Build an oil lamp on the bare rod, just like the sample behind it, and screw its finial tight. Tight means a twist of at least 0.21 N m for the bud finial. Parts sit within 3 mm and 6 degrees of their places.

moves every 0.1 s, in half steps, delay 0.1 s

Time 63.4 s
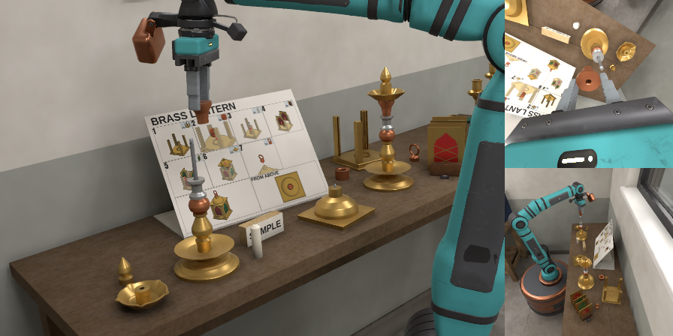C518 R472551514490599503473500404041

R484514481
hold
hold
R503498500
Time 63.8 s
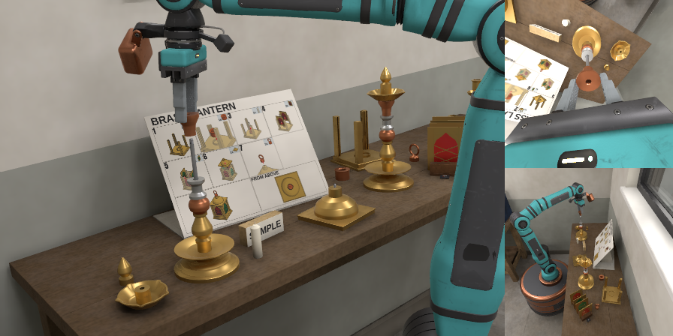C518 R467554509490599503473500404041

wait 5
R506498499
hold
hold
hold
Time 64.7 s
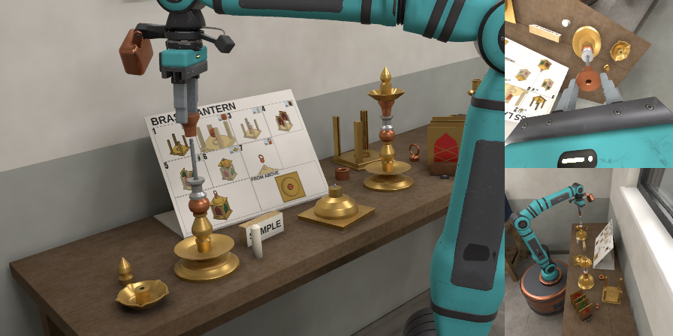C518 R468555509490599502473500404041

hold
R501500498
R503506500
R503510500
R503512500
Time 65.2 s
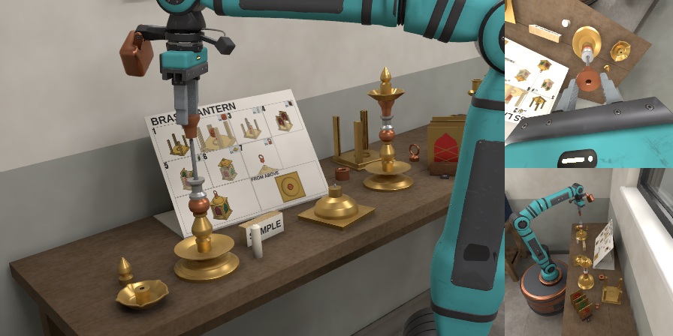C518 R468556509490599502473500404041

R501518498
R503528500
R503546500
R503560500
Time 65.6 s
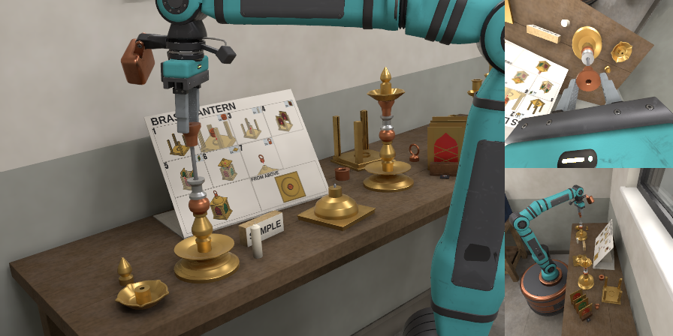C518 R468560509490599502473500404041

R503568500
R503564500
R504550498
R503534500
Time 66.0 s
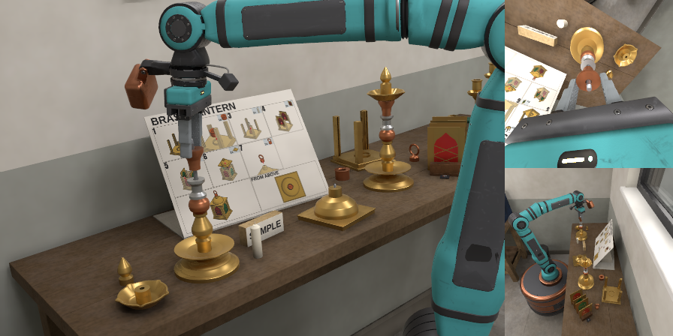C518 R468571509490599502473499404041

R503518500
R503504500
hold
hold
R503498500500500500519
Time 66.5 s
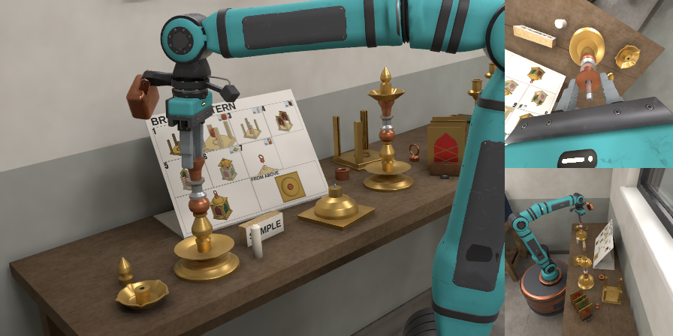C518 R468576509490599502473500404041

hold
hold
hold
R502488497
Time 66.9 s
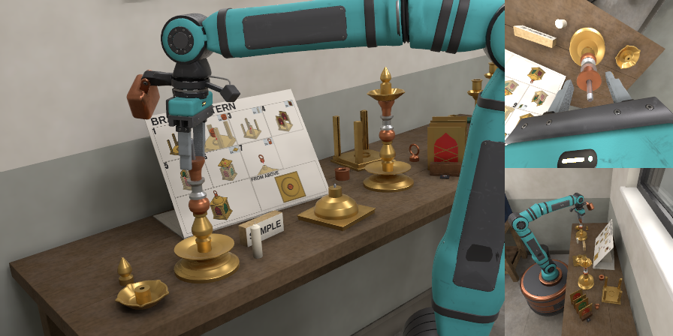C518 R468576509490599502473499404060

R502472497
R497454498502500501500
R488440499502500504500
R471444496503498510482
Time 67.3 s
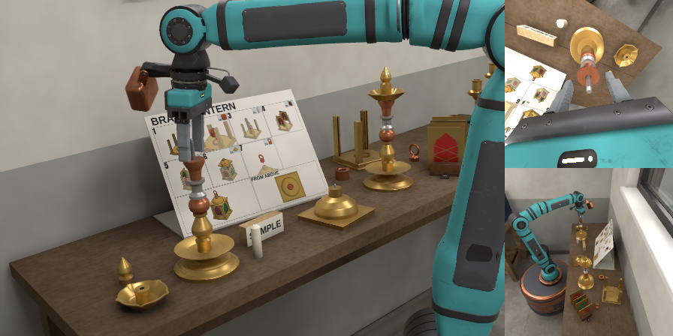C518 R467571509490599503473500404060

R448462490504498518500
R434490472507498525500
R437516450510500531500
R451542431510502537500
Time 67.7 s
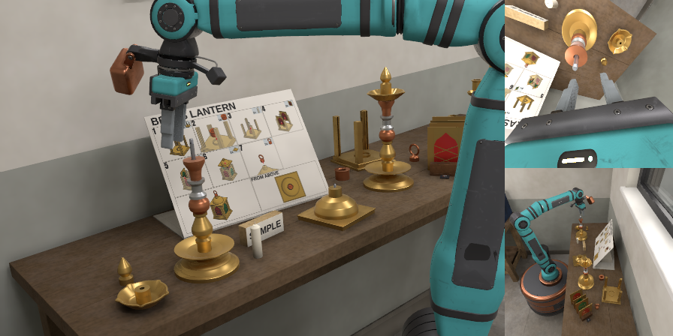C518 R458566507479598506473500404042

R472564419511504540500
R486582416511504540500
R497594422511504540500
R503602431511502540500
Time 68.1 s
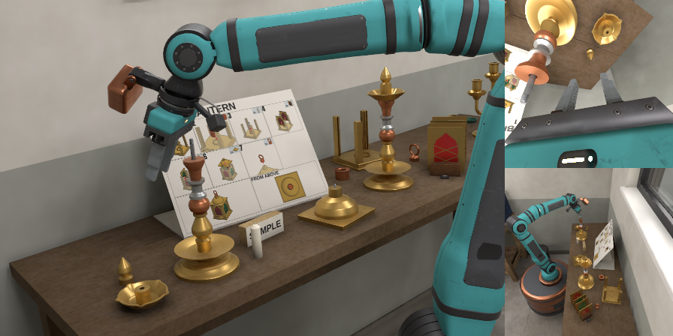C518 R452577493457589513471501404042

R508606437511502540500
R506610440510502537500
R501612447510502534500
R493610455508500530500
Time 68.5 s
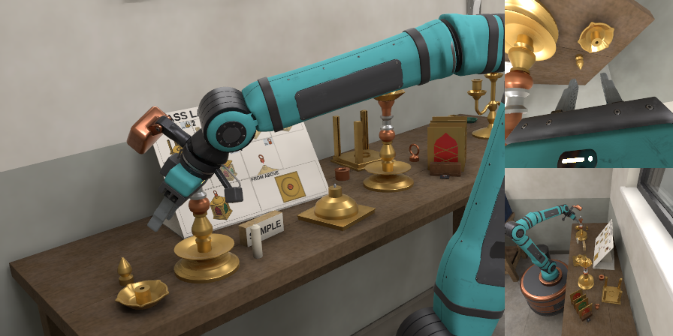C518 R453597482438576521469501405042

R488602465505498523500
R483584476504498515500
R481562489
R483538496
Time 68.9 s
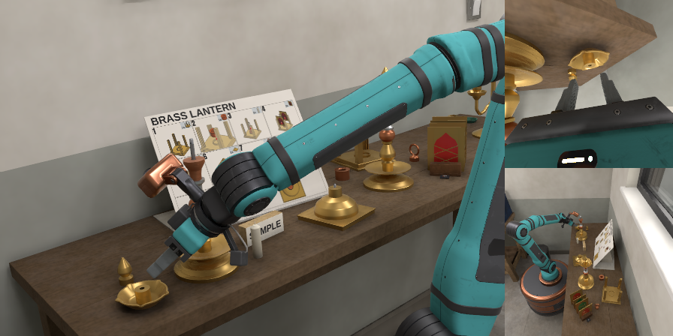C518 R450614476428566523469500405042

hold
hold
hold
hold
hold
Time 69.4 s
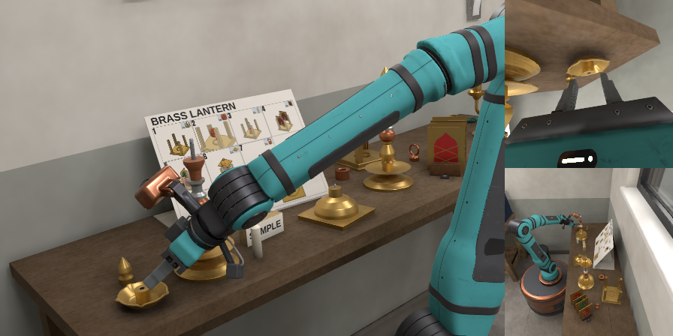C518 R449617476428566523469500405042

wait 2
R492508501
R481518506
R471528509
R470530511
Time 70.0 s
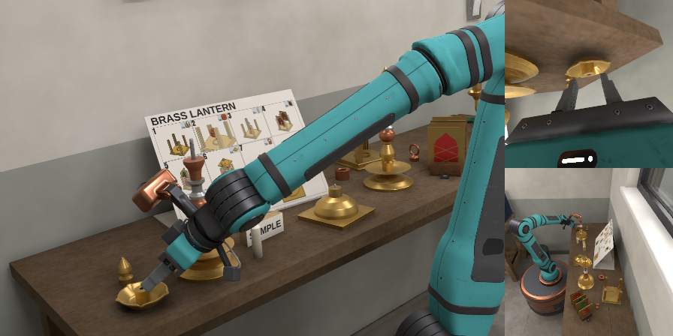C518 R446620477428566523469500405042

R471528509
R477524508
R482516504
R488510503
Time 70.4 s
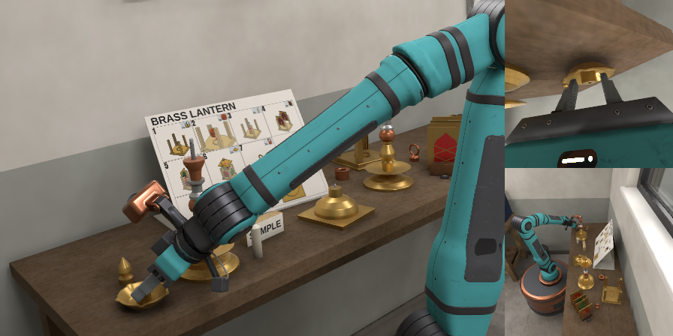C518 R441625479428566523469500405042

R494504501
hold
hold
hold
R501498498500500500460
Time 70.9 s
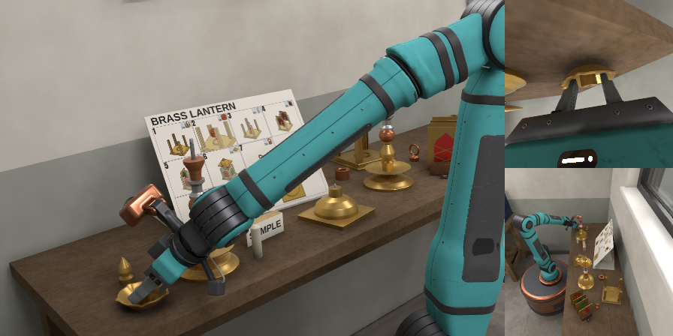C518 R440626479428566523469500405042

R501498498500500500460
R501498498500500500470
hold
hold
hold
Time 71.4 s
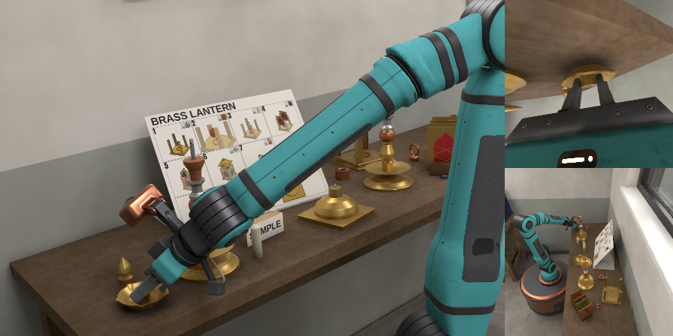C518 R440626479428566523469500405027

R503478500
R502454501
R507420505499502502500
R510398510
R517380514500504503500
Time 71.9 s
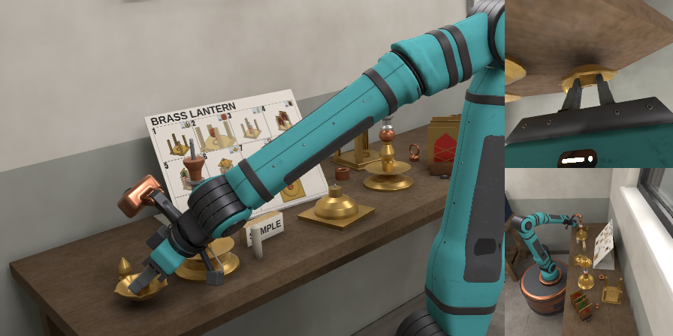C518 R440620480429566523469500405027

R519374518502506501500
R522372521502508501500
R523372523500508500500
R526374526500508500500
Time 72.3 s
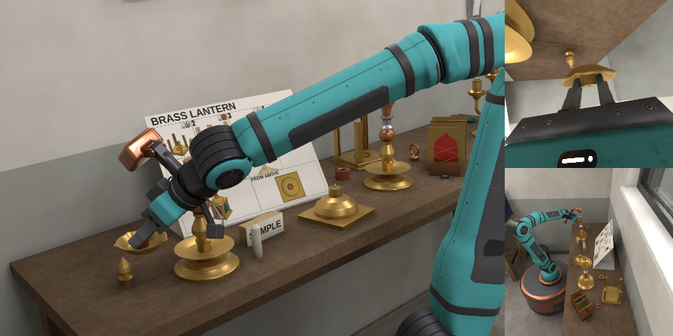C518 R443599483429566526466500406027

R526374529500508500500
R530376531502508501500
R532376535500508503500
R540382541500508503500
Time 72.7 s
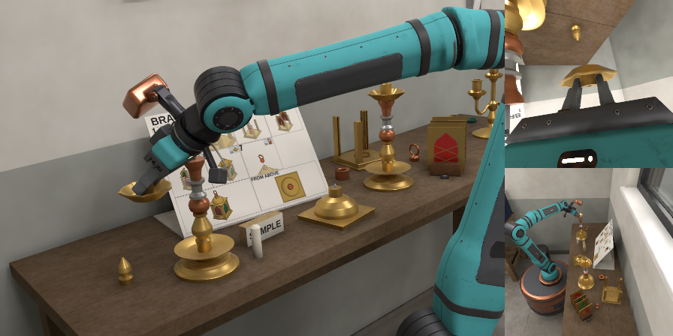C518 R447579487431566528462500407027

R544392549502510501500
R551418556502510501500
R556444560502508501500
R561476563500506500500
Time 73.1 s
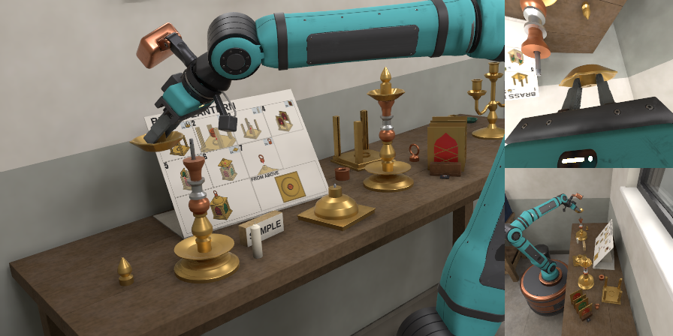C518 R455557497432566532457500410027

R559494562500506500500
R546510550
R531516532
R517512514
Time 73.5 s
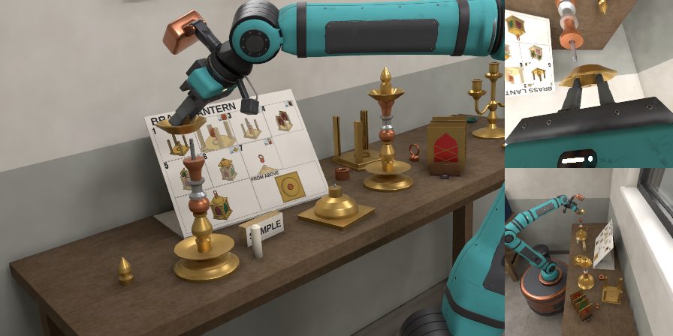C518 R465555508433566534454499411027

R507504505
hold
hold
R500498497
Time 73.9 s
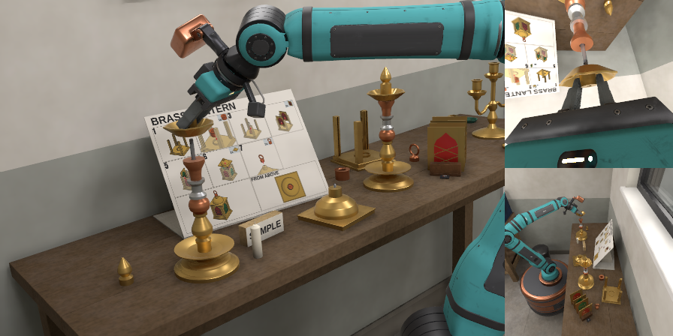C518 R467557510433566535453499412027

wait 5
R500498497
hold
hold
hold
R501500498
R502504497
R502508497
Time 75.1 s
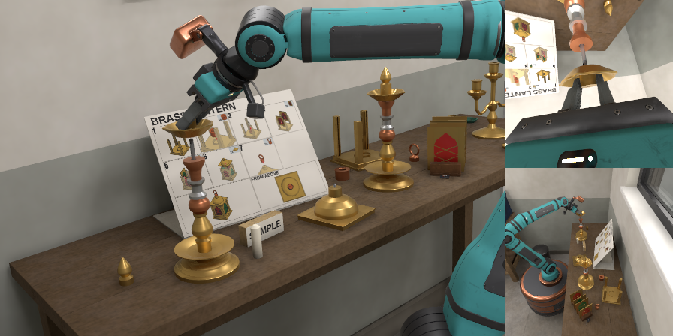C518 R466558510433566535453499412027

R502510497
R501514498
R501520498
R501532498
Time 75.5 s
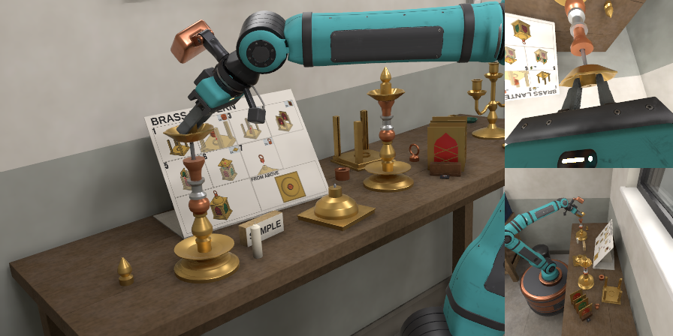C518 R467560510433566535453499412027

R500540497
R500538497
R501530498
R501516498
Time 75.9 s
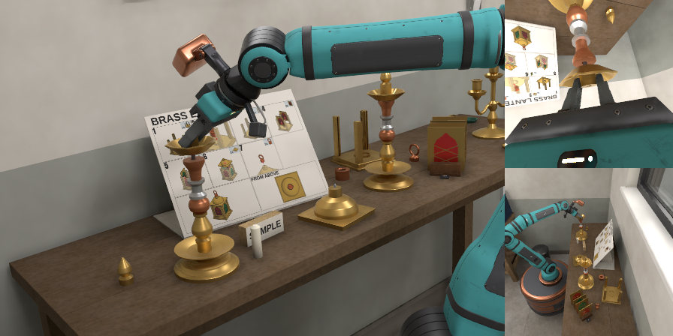C518 R467566510433566535453499412027

hold
hold
R500500497500500500514
R500500497500500500513
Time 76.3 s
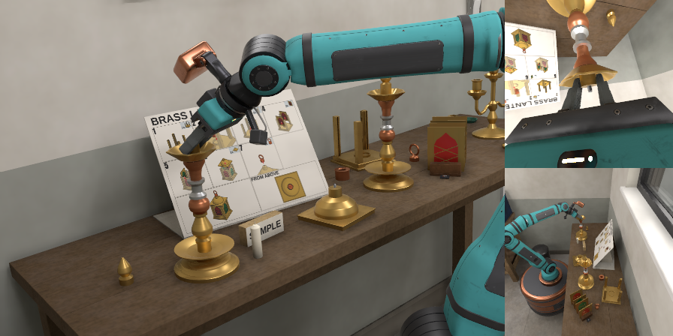C518 R467569510433566535453499412027

hold
hold
R502498497
R513486492
R523474485
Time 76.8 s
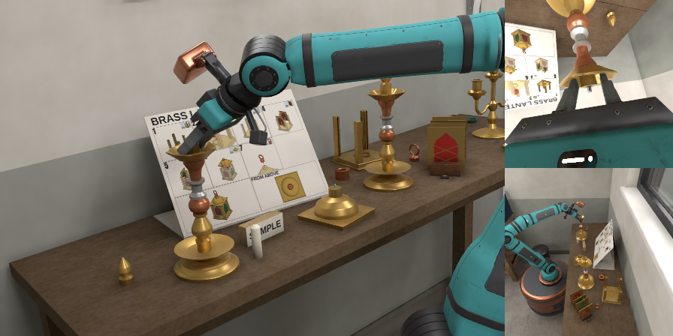C518 R467569510433566535453499412040

R533460474
R532454466500500500510
R517456456501502498500
R493464444500504497500
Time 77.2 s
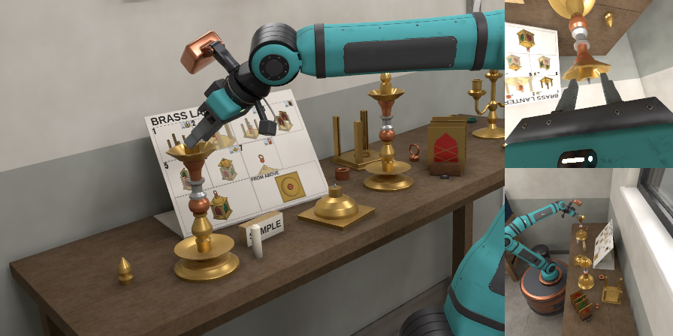C518 R472563506433565535453499412051

R461478428498506496500
R436490417496508495500
R422512420496508495500
R418534429496508495500
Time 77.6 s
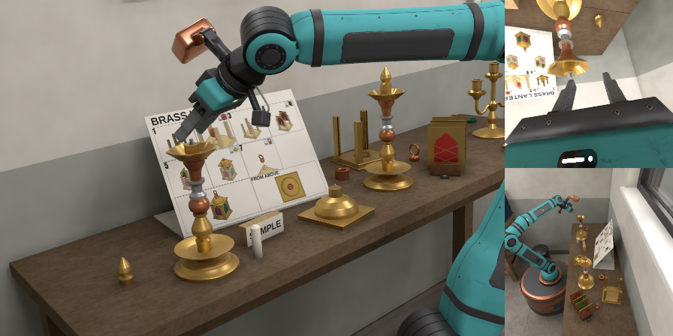C518 R467558495436567537450500413050

R422564451496508495500
R425588474496510495500
R432606496496510495500
R438614507496508495500
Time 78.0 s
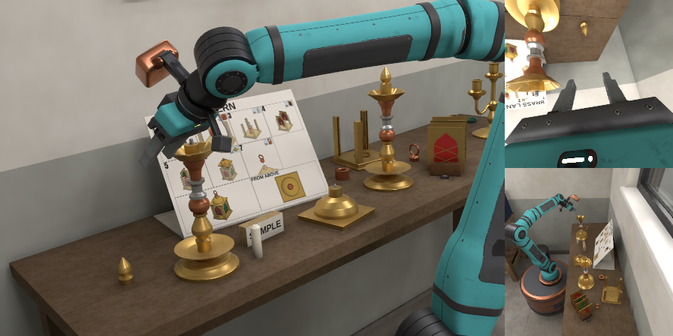C518 R453568485440570539445500416050

R444618517496508495500
R449618523496506495500
R458618531496506495500
R466616537498506496500
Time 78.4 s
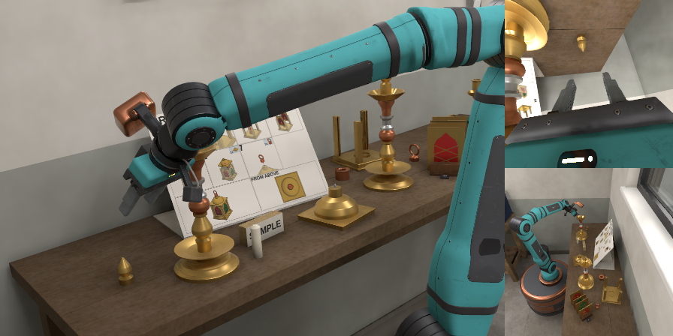C518 R442590488445573541441500420050

R474606536
R480596532500504500500
R485572524
R490550515
